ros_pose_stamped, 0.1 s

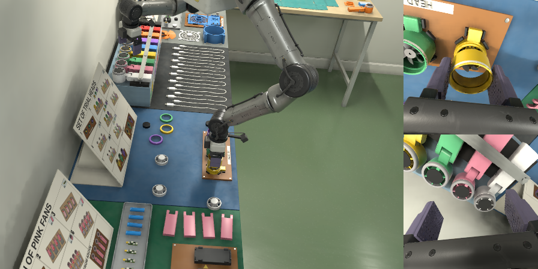R 150 -261 247, 0 -7 -100, -7 99 -7, 94. L 152 357 70, 0 0 -100, 63 78 0, 55. Base. Camera 1015 1209 1182, -52 -57 -64, -78 62 9
right_pose: {position: {x: 0.1502, y: -0.2610, z: 0.2470}, orientation: {x: -0.035, y: 0.999, z: -0.037, w: 0.001}}
right_gripper: {position: 0.0940}
left_pose: {position: {x: 0.1519, y: 0.3571, z: 0.0698}, orientation: {x: -0.335, y: -0.942, z: -0.001, w: 0.001}}
left_gripper: {position: 0.0554}
base: {forward: 0.0000, left: 0.0000, turn_left: 0.000}

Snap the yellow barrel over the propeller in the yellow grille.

right_pose: {position: {x: 0.1501, y: -0.2612, z: 0.2471}, orientation: {x: -0.035, y: 0.999, z: -0.037, w: 0.000}}
left_pose: {position: {x: 0.1509, y: 0.3569, z: 0.0673}, orientation: {x: -0.335, y: -0.942, z: -0.001, w: 0.001}}
left_gripper: {position: 0.0456}
